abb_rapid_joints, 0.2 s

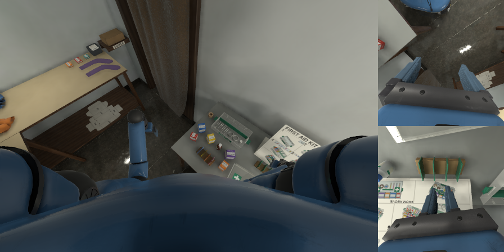R joints 72 -10 105 10 -76 -39, 226 -548 111, 25 -25 -94, 56 83 -7, 22. L joints 5 0 112 0 -110 -5, 435 247 196, 4 1 -100, 0 100 1, 94. Torso joints 831. Base. Camera 94 -2 938, 47 -1 -88, -3 -100 0
T_ROB_R: MoveAbsJ [71.9,-10.2,104.8,9.5,-76.5,-39.1], vmax, fine, tool0;
T_ROB_R: g_MoveTo 21.9;
T_ROB_L: MoveAbsJ [4.9,0.4,111.8,-0.2,-110.1,-4.9], vmax, fine, tool0;
T_ROB_L: g_MoveTo 94.0;
Set_torso [831.3];
Set_base [0.0,0.0,0.0];

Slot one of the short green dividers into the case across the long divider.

T_ROB_R: MoveAbsJ [80.8,-9.6,102.6,13.6,-74.3,-39.6], vmax, fine, tool0;
T_ROB_L: MoveAbsJ [4.8,0.4,111.8,-0.3,-110.1,-4.9], vmax, fine, tool0;
Set_base [0.0,0.1,0.0];
